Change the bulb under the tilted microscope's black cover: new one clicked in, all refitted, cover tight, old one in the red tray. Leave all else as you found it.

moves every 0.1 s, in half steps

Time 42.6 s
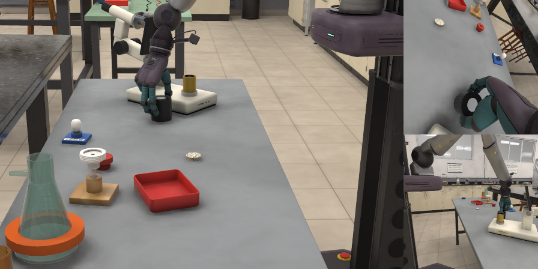C518 R474616666515596523446527420052t516513624i524580625m506579625r490542556l478541551e531492701

hold
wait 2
R502498501500502500500t501514498i499491499m500492498
Rt501500500i500499500m500499500
Rt500498500i500502500m500502500
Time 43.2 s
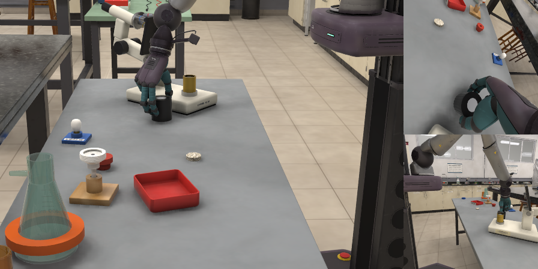C518 R475616666516596523446527420055t516511624i524580625m506580626r490542556l478541551e531492701

R501494498t500497500i500504500m500504500
R501476498t499493500i500509500m500509500r500499502l500499501
R503452499i500507500m500508500r500497503l501497503
R502432501499504502500t499496500m500505500r500499506l501498505
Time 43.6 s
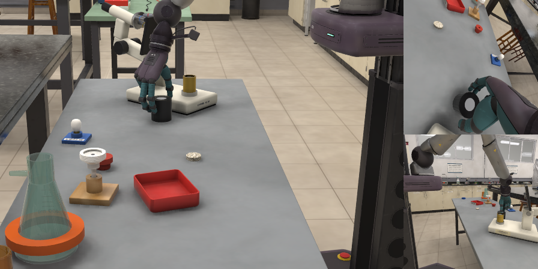C518 R474612666516596523446527421069t515504624i524589625m506588626r490540559l479539553e532490701

R502420501498510504500r500499504l500499503
R504414502498530508500t500501500r500499503l500500502
R507410508497550510500r500500502l500500502
R518422526495566513500r500500502
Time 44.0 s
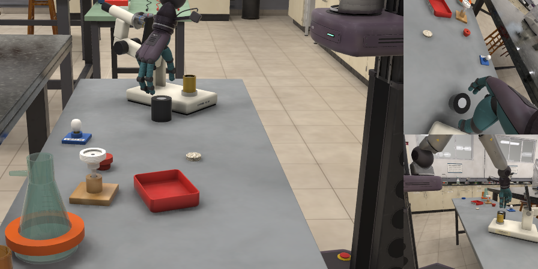C518 R475599666515597519432524431069t515505624i524589625m506589626r490540563l478539557e538479699

R530436546494574515500r500500502
R543458567496578516500r500500502l501500502
R551472582495578518500
R558482591495580518500
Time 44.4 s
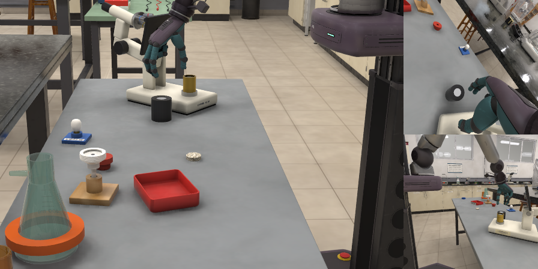C518 R481593676512599510408515464069t515505624i524589625m506589626r491540565l479539559e546466695

R560484594495580518500r500501501l500500501
R562486595496580516500
R560490591496578516500
R551506578496574516500
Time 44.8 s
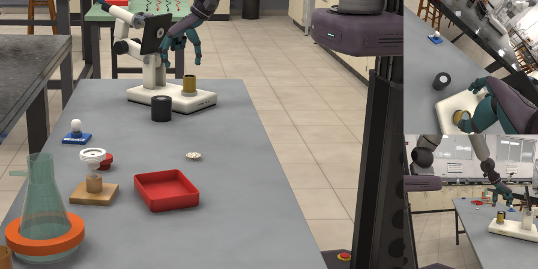C518 R489591690506600502400506506069t515505624i524589625m506589626r491541566l479539559e553459692

R539522558497568514500
R527534535499552511500
R514538517499534506500
R508530507
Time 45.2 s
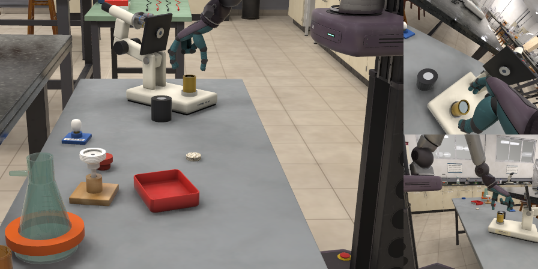C518 R493596696501600500405501533069t515505624i524589625m506589626r491541566l479539559e549460690

hold
hold
hold
hold
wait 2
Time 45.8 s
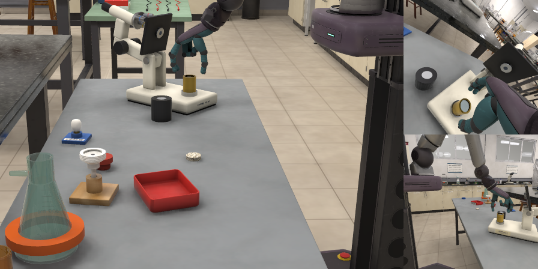C518 R493598696500600500406500534069t515505624i524589625m506589626r491541566l479539559e547462690

R502510501t500505500i500495500m500495500
R503522499
R503534499t500505500i500495500m500495500
R501538498t500505500i500495500m500495500
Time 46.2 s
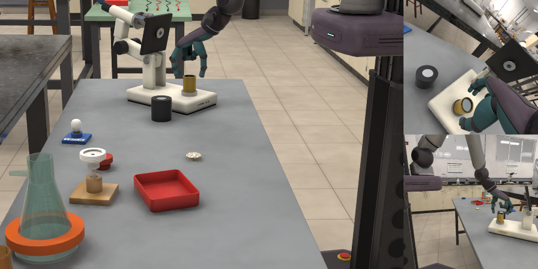C518 R493601696500600500406501534059t515510624i524584625m506583626r491541566l479539559e546464691

R500536500t500505500i500495500m500495500
R503534499i500495500m500495500
R503524499t500504500i500495500m500494500
Rt500504500i500495500m500494500
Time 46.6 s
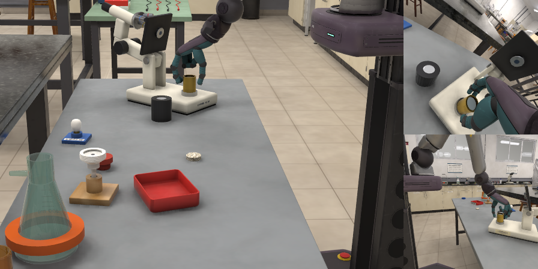C518 R493606696500600500406500534047t515515624i524577625m506576626r491541566l479539559e542469694

Rt500504500i500495500m500494500
Rt500504500i500495500m500494500
Rt500504500i500495500m500494500
Rt500504500i500495500m500497500
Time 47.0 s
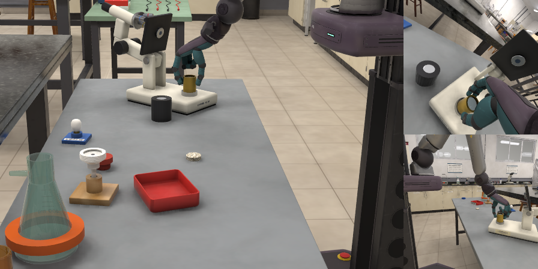C518 R493606696500600500406500534036t516520624i524571625m506570626r491541566l479539559e542470694

Rt499504500i500495500m500500499
Rt499504500i500495500
Rt500499500i500494500
Rt501507499i499496499m500495499r499500499
Rt501515497i498493498m500491498r499500497l500500498
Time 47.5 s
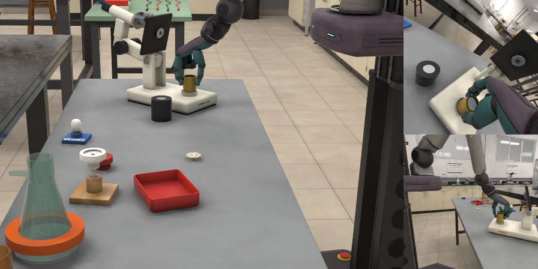C518 R493606696500600500406500534032t515522624i524567626m506570625r490541566l479539559e542470694

Rt501513497i498495498m500494498l501500497
R503494499t501515497i499493498m500493498r500500497
R502474501r500500497l501501497
R502448501i499492498m500492498
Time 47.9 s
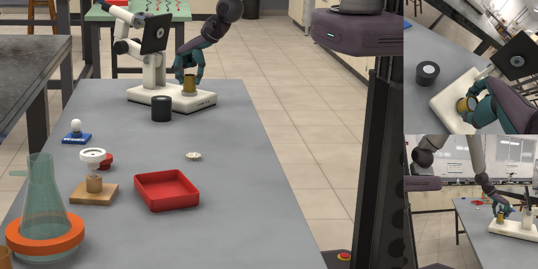C518 R493605696500600500406500534030t515523624i524567625m507570625r490540562l479540556e542469694

R502426501500502500500t501515497r500500497l500500498
R505412503t501516496r500501497l500500498
R517410518500510500500t501518495i499491497m499491497l500500498
R533418543500518500500t501520494i499490497m499490496r500501497l500501498
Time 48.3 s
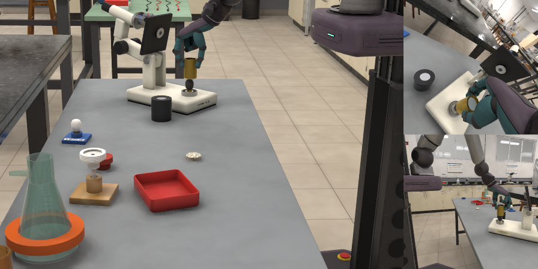C518 R494592697500600500407500537030t515523624i524567625m506569625r490541559l479540553e550459688

R556446573500522500500l500501498
R571476595500524500500r500501498
R581504610500524500500l500501499
R583524611500526500500
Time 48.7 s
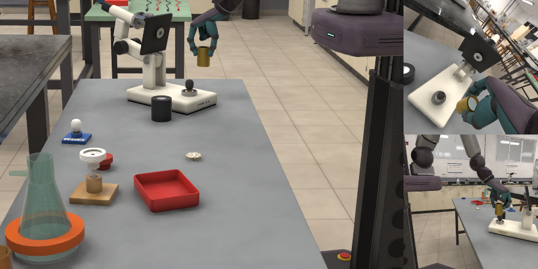C518 R505588712500600500412500548030t515523624i524567625m506569625r490542556l478541551e559454691

R575554600500526500500
R564582580500528500500
R542600552500524500500
R523604529502518501500
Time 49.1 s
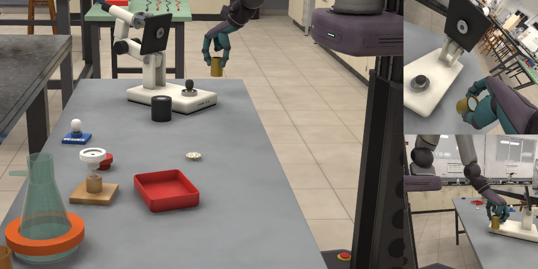C518 R514601724500600499420501560030t515523624i524567625m506569625r490542556l478541551e559462704

R510594510
R505582503
R503562499
R503544499
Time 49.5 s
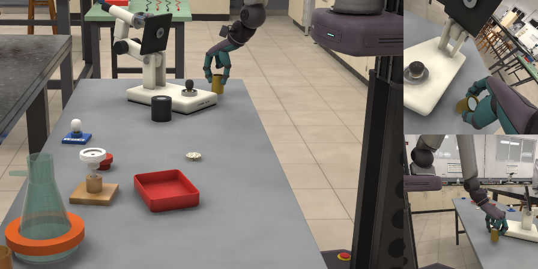C518 R514614725500600500422500562030t515523624i524567625m506569625r490542556l478541551e552474711

R501526498
hold
hold
hold
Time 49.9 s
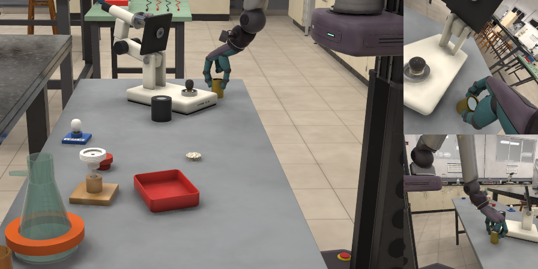C518 R514616725500600500422500562030t515523624i524567625m506569625r490542556l478541551e550478713

R503498499
hold
Rt500515497i499493498m500492498r500501499
Rt500505499i499497499m500497499r500501500
Rt500499500i500501500m500501500r500499500
Rt500497500i500503500m500503500r500499500
R503496499t500496500i500505500m500505500
R503476499t500492500i500511500m500509500r500499504l500500503
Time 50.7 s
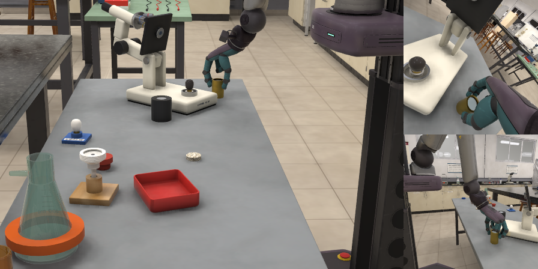C518 R514616725500600500422500562036t515520624i524570625m506572625r490542556l478541551e550478713

R501452498t500494500m500507500l500499503e527456483
R501426498503496504500t500497500i500506500m500504500r500499507l501498506e545436476
R501410494503492506500
R492404477507484513500r500500504l500500503
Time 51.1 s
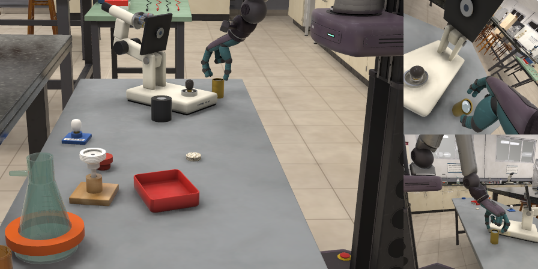C518 R514607725498600501421498561050t515514624i524579625m506579625r490540563l479539557e556470709

R475408454510478519500l500500502
R456430426511476522500r500500502
R440456406511474522500
R429474391512476520500l501500501
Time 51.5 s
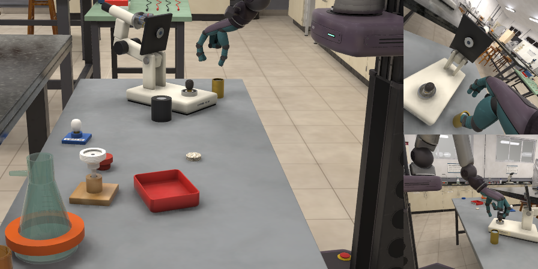C518 R508595716488599506415487551050t515514624i524579625m506579625r490540566l478539559e560462704

R427484387512476520500
R434500396512476520500
R444516410512476520500
R463532439509482516500
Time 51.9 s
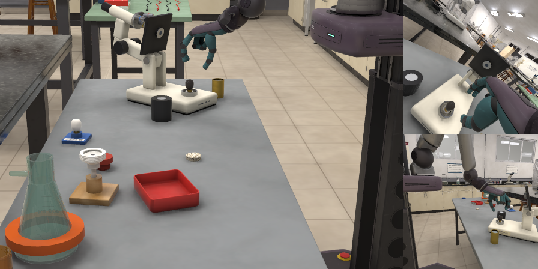C518 R497594700477597510411475538050t515514624i524579625m506579625r490540566l479539559e550466699

R480538466505488512500
R493532487
hold
hold
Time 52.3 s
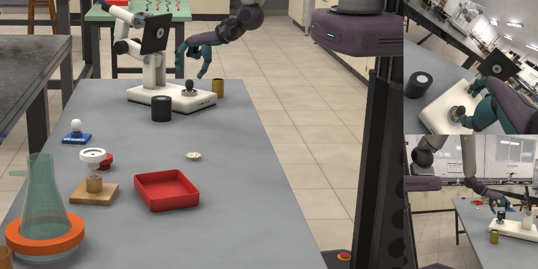C518 R494599696471595511411469533050t515514624i524579625m506579625r490540566l479539559e544473701

hold
hold
R503498499
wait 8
R502508501t500505500i500495500m500495500e499512511
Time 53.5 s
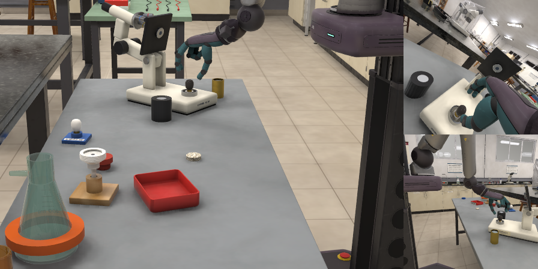C518 R494599696471595511411469533049t515515624i524579625m506579625r490540566l479539559e544473701

R502518501
R502526501t500505500i500495500m500495500
R502530501t500504500i500495500m500495500
R502530501t500504500i500495500m500495500
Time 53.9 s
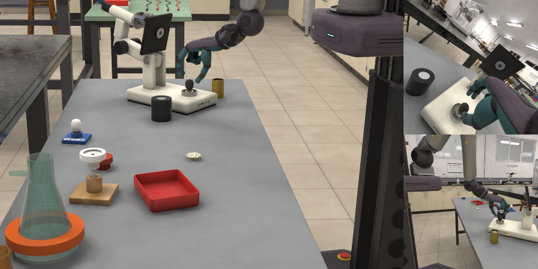C518 R494603696471595510411469533036t515521624i524572625m506572625r490540566l479539559e542477703

R503530499i500495500m500495500
R503526499t500504500i500495500m500495500
R503522499t500504500i500495500m500495500
R503516499t500504500i500495500m500495500
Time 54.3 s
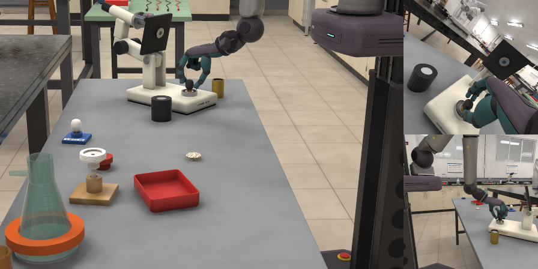C518 R494608696471595511411469533026t515525624i524565625m506566625r490540566l479539559e540482705

R503512499t500504500i499495500m500495500
R503510499t500504500i499495500m501500500
R503510499t500504500i500497500m500501500
R503512499t500502499i500498499m500498499
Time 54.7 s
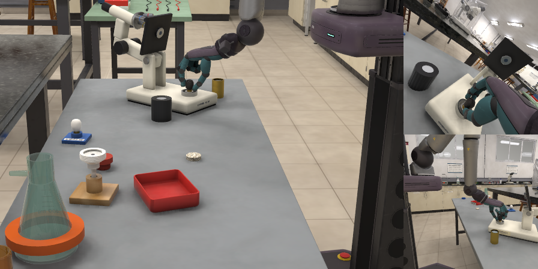C518 R494609696471595510411469533021t516529624i524563626m506565626r490540566l479539559e539484705

R503512499t500505498i499496498m500494498r500500498l500500499
R503512499t500507498i499495498m500492498r500500497l500500497
R503512499t500507499i499494499m500493498
Rt500508499i499494499r500500497l501500497
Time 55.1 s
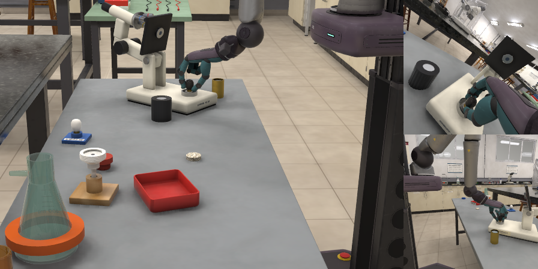C518 R494611696471595511411469533016t515532623i524561625m506563625r490540563l479540557e538485706

Rt501508498i499494498m500492497r500500497
Ri499494498l500500498
Rr500500497l500500498
Rt501506498m499492497l500500498
hold
Rt501509498i498492498m499491496r499501498l500501498
Rt502516495i498489496m500487494
Ri498488496
Rt502517494i498487495m500486494r500501499l500501499
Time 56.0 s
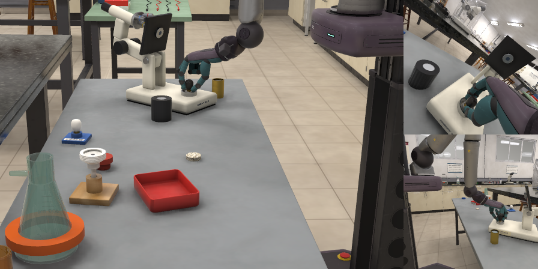C518 R494611696471595511411469533014t516533623i524560625m507563625r490541557l479541552e538486706

Ri498488496
R504500497502500505500
R506498497503500511500r500501499
R506494497506500515500
R506490497507500517500
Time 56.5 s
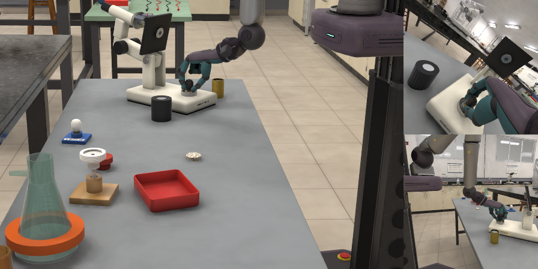C518 R494611696468594512412465533014t516533623i525560625m507563625r490542556l478541551e537488706

R506488497507500520500
R506486497507500520500
R506486497509500521500
R505492498507500520500t501518494m499491497r500501499
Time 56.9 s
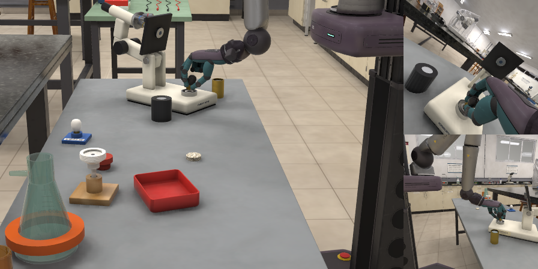C518 R494609696459590515416456531006t516536622i523554623m507558624r490542556l478541551e536492708

R504496497507500520500
R503494499506500519500t501517494m499490496
R504496500504500514500t500513495i499495498m499491496e498528512
Rt500509497i499496499m499492497
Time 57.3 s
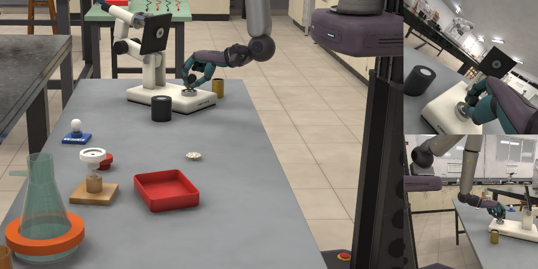C518 R494608696450585518421447529006t516537622i523555624m506559625r490543556l478541551e534497709

hold
hold
Rt500511496i499494498m500491496
hold
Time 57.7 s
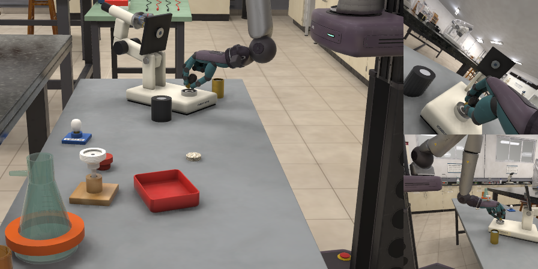C518 R494608696449584519421446529006t516536623i523555624m505558625r490543556l478541551e535498710

R501494498t499511497i499495499m500492497
R501470498t499509498i499497499m500493497
R501442494500498500500t499508498
R503416474500494500500t499507498i499498499m500494497
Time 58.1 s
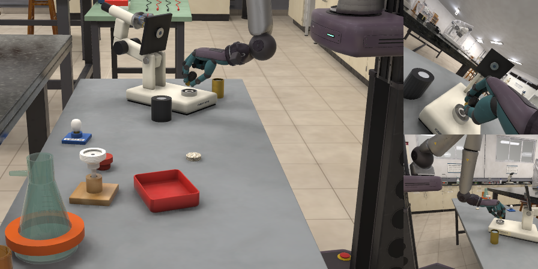C518 R494605695449584519421446529006t516535623i523555624m505559625r490543556l478541551e536494709

R503408445500486500500
R502428408500476500500t499506498e507434458
R501458380500468500500m501494498e487468457
R502482362500464500500i500498500e469498456
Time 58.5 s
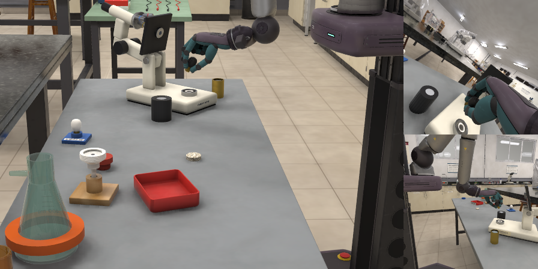C518 R494593684448584513419446521007t516535623i523555624m506559625r490543556l478541551e538483703

R501494355500460500500t499506499m500495498e460512451
R500498352500460500500e458514448
R500498352500458500500e459514441
R501498351500458500500t499506498e460512440
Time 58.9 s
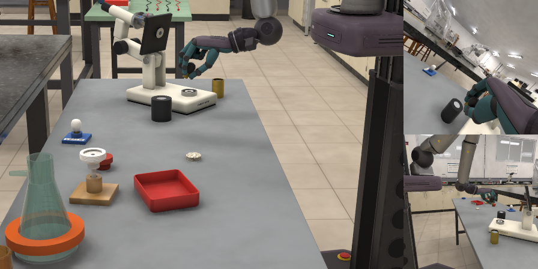C518 R494593661446584502416446503007t515535624i523555625m506559625r490543556l478541551e531485695

R501498351500458500500e464510437
R501498351500458500500m500494497e466510436
R500498352500460500500
R500498352500460500500t499507498
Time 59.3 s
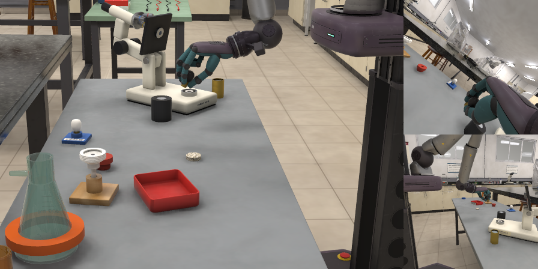C518 R493593637447584491417446484007t515535624i523555625m506559625r490543556l478541551e526486685

R500500352500462500500
R500500352498464499500
R499498351498464499500i499498499e481508430
R499498351498466499500e484508430
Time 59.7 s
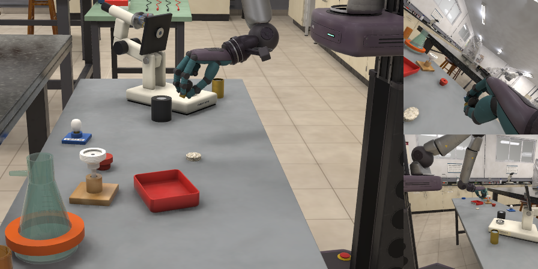C518 R493593613450584480422446468007t515535624i523555625m506559625r490543556l478541551e522487673

R499498351500466500500t499509497m500493497e486510429
R499498351500468500500e487510427
R500496350500470500500i500497499e489512424
R500496352500472500500t500509497
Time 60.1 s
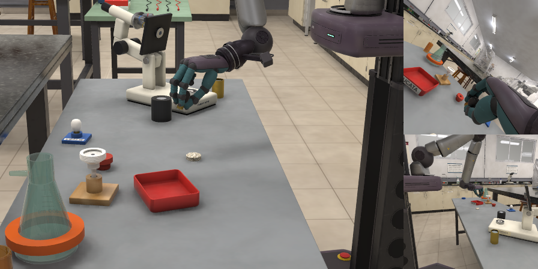C518 R493593589455585472429447455007t515535623i523555625m506559625r490543556l478541551e520488662

R501496351500472500500
R500498352500474500500
R499498351498476499500
R499498351498478499500e499526422
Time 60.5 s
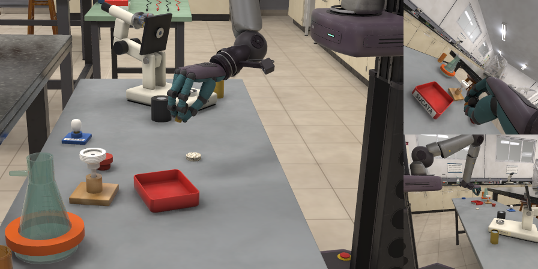C518 R493593568459585467435447446007t515535623i524554625m506559625r490543556l478541551e519491649

R499504354498478499500e499534422
R502528371500482500500e495554425
R500554395500486500500
R500570432500490500500
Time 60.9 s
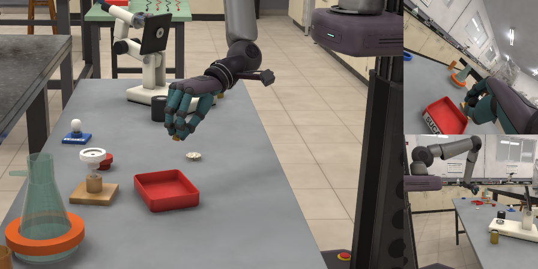C518 R492596544464585462441447438007t515535623i524554625m506559625r490543556l478541551e519498637

R501570464
R501550489
hold
hold
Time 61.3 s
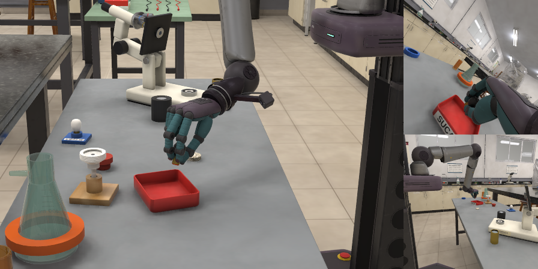C518 R492605539465585461443447437007t515535623i524554625m506559625r490543556l478541551e517506632

hold
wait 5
R500496504
hold
hold
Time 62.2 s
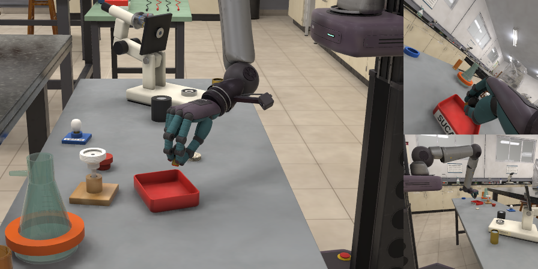C518 R492606539465585461443447437007t515535623i524554625m506559625r490543556l478541551e517507633

hold
hold
R484502496499502502500
R468504492499504502500
R457508488497504501500
